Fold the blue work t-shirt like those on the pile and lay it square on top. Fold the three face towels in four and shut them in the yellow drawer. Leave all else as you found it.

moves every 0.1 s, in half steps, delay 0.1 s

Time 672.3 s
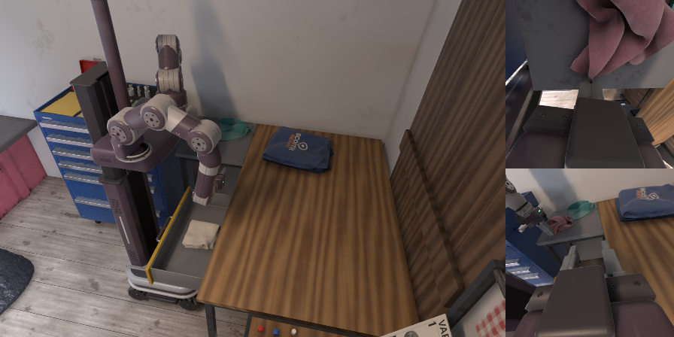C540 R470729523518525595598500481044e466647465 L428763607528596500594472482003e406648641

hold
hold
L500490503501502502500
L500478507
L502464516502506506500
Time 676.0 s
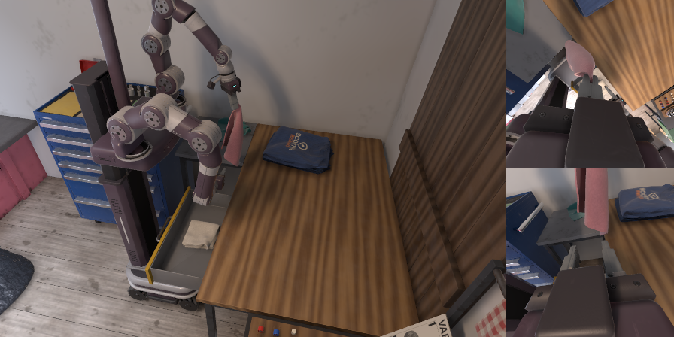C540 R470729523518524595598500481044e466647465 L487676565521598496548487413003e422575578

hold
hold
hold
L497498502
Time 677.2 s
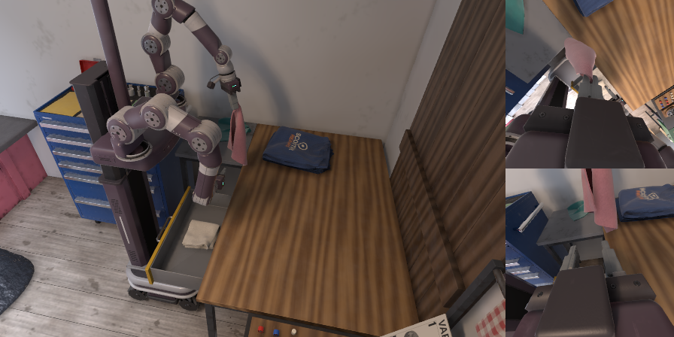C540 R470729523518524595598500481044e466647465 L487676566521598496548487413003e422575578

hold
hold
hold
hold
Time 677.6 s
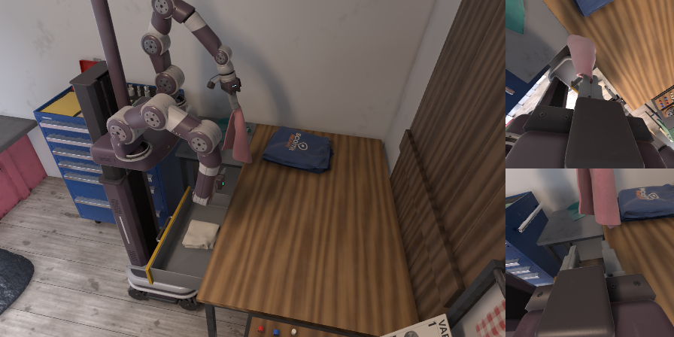C540 R470729523518524595598500481044e466647465 L487676566521598496548487413003e422575578

hold
hold
hold
hold
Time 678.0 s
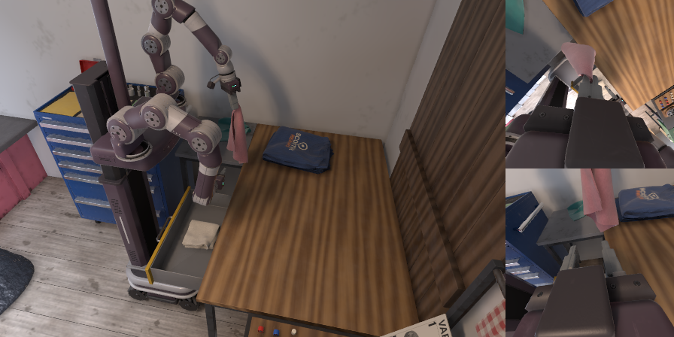C540 R470729523518524595598500481044e466647465 L487676566521598496548487413003e422575578

hold
hold
hold
hold
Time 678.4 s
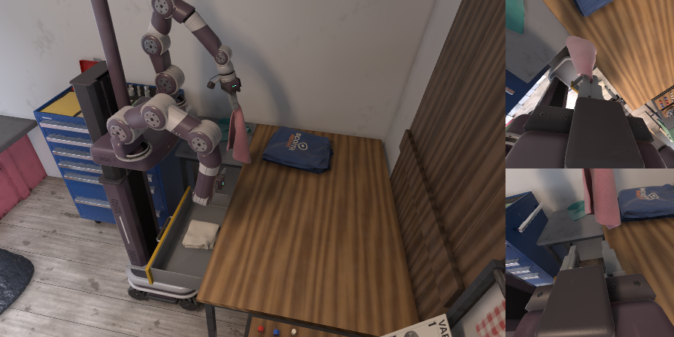C540 R470729523518524595598500481044e466647465 L487676566521598496548487413003e422575578

hold
hold
hold
hold
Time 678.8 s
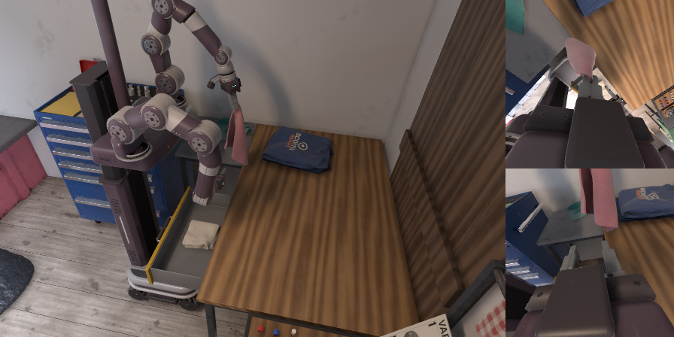C540 R470729523518524595598500481044e466647465 L487676566521598496548487413003e422575578

hold
hold
hold
hold
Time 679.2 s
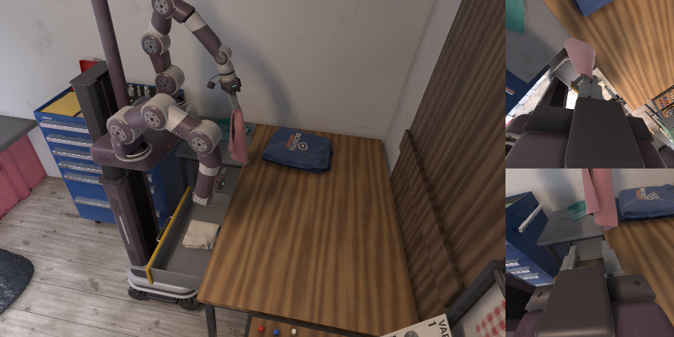C540 R470729523518524595598500481044e466647465 L487676566521598496548487413003e422575578

hold
hold
hold
hold
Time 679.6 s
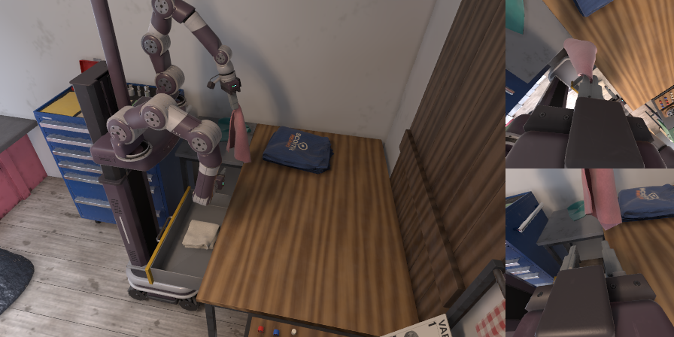C540 R470729523518524595598500481044e466647465 L487676566521598496548487413003e422575578

hold
hold
hold
hold
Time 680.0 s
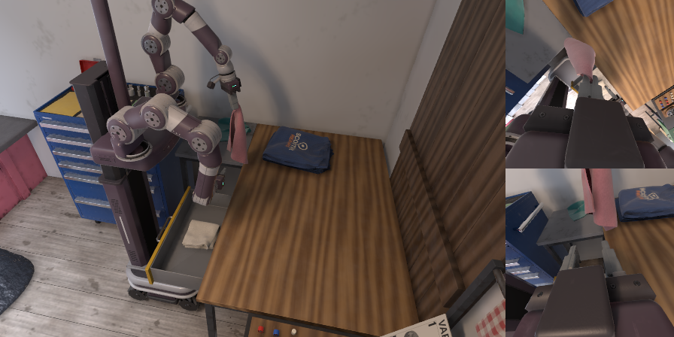C540 R470729523518524595598500481044e466647465 L487676566521598496548487413003e422575578

hold
hold
hold
hold
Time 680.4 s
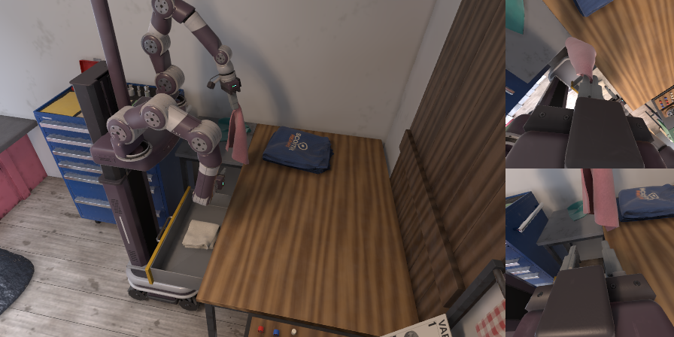C540 R470729523518524595598500481044e466647465 L487676566521598496548487413003e422575578

hold
hold
hold
hold
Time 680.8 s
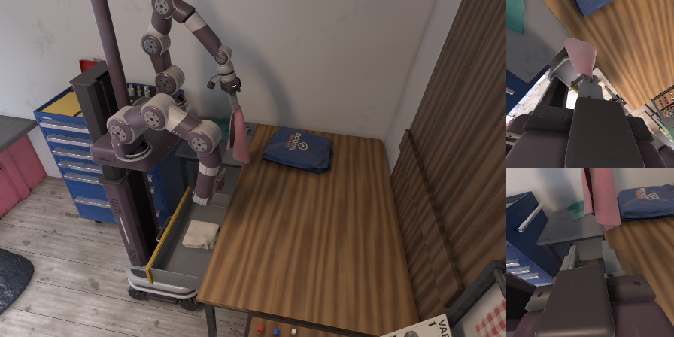C540 R470729523518524595598500481044e466647465 L487676566521598496548487413003e422575578

hold
hold
hold
hold
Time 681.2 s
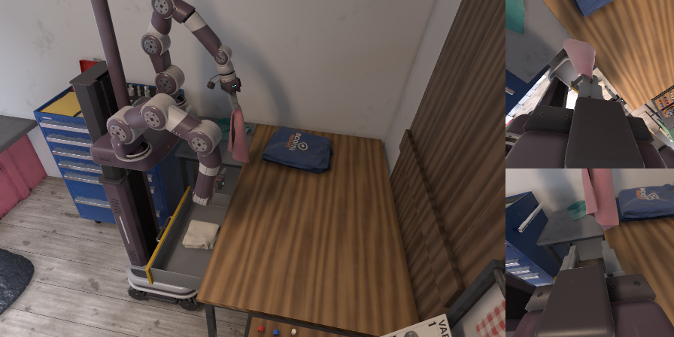C540 R470729523518524595598500481044e466647465 L487676566521598496548487413003e422575578

hold
hold
hold
hold
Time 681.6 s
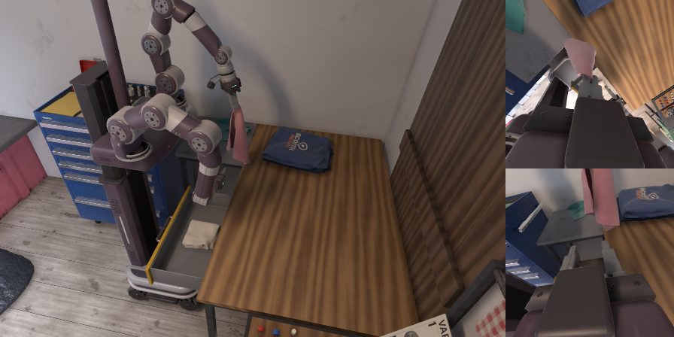C540 R470729523518524595598500481044e466647465 L487676566521598496548487413003e422575578

hold
hold
hold
hold
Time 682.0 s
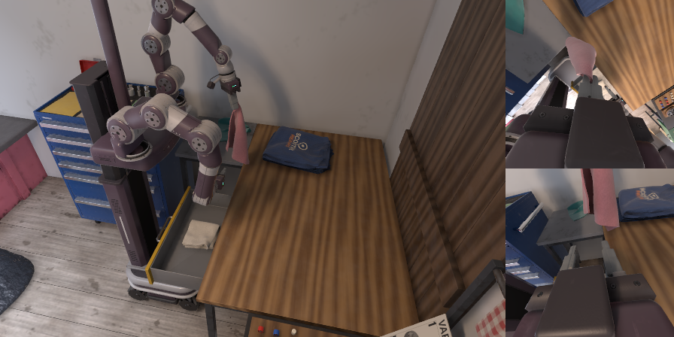C540 R470729523518524595598500481044e466647465 L487676566521598496548487413003e422575578

hold
hold
hold
hold
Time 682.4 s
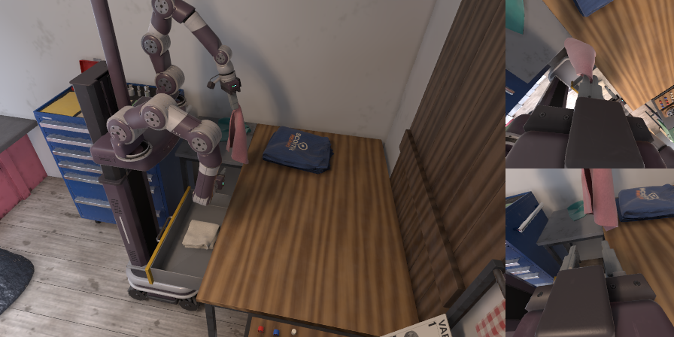C540 R470729523518524595598500481044e466647465 L487676566521598496548487413003e422575578

hold
hold
hold
hold
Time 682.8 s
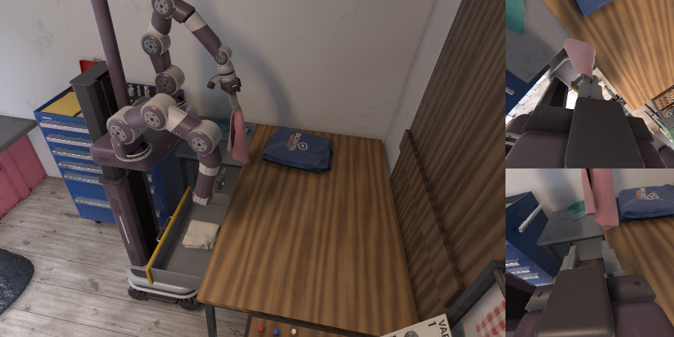C540 R470729523518524595598500481044e466647465 L487676566521598496548487413003e422575578

hold
hold
hold
hold
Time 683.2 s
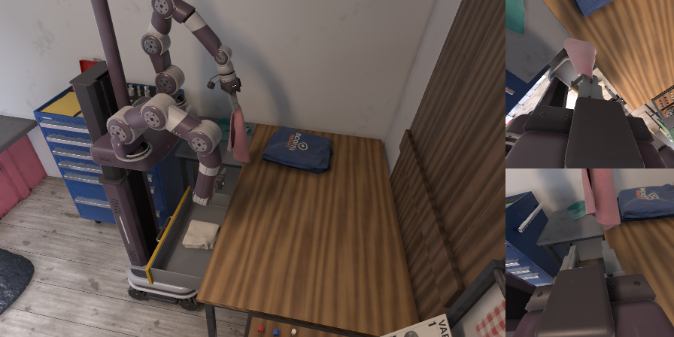C540 R470729523518524595598500481044e466647465 L487676566521598496548487413003e422575578

hold
hold
hold
hold
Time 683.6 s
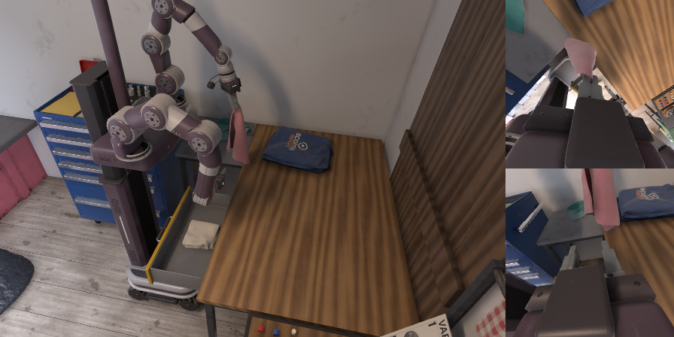C540 R470729523518524595598500481044e466647465 L487676566521598496548487413003e422575578

hold
hold
hold
hold
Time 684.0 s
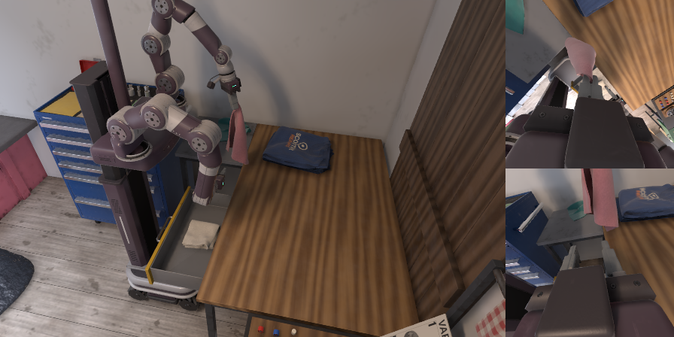C540 R470729523518524595598500481044e466647465 L487676566521598496548487413003e422575578

hold
hold
hold
hold
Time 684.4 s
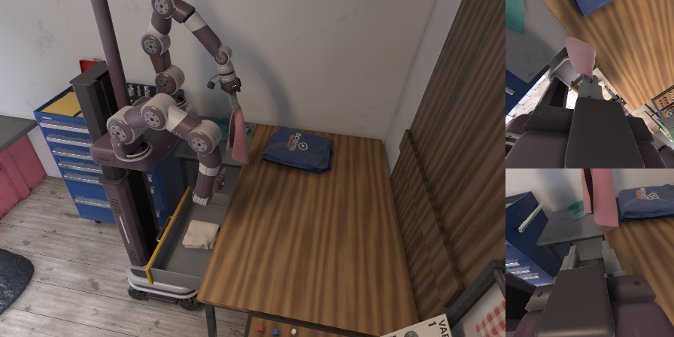C540 R470729523518524595598500481044e466647465 L487676566521598496548487413003e422575578

hold
hold
hold
hold
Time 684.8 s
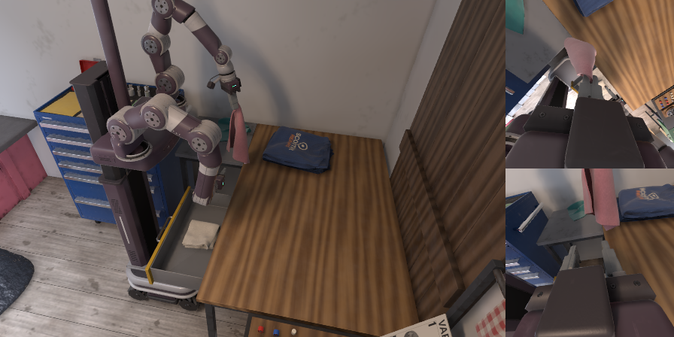C540 R470729523518524595598500481044e466647465 L487676566521598496548487413003e422575578

hold
hold
hold
hold
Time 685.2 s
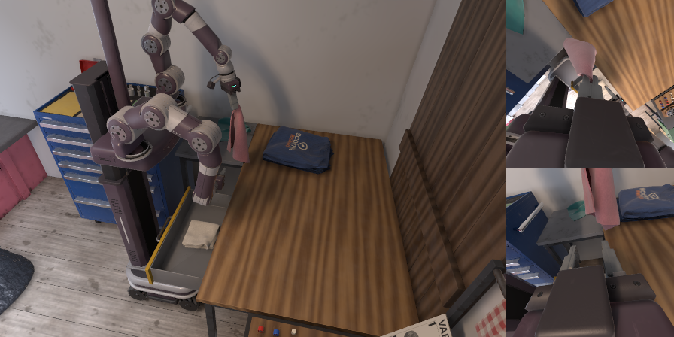C540 R470729523518524595598500481044e466647465 L487676566521598496548487413003e422575578

R498498501
R502496503502498499500
R509496509502496499500
R517494517504492499500
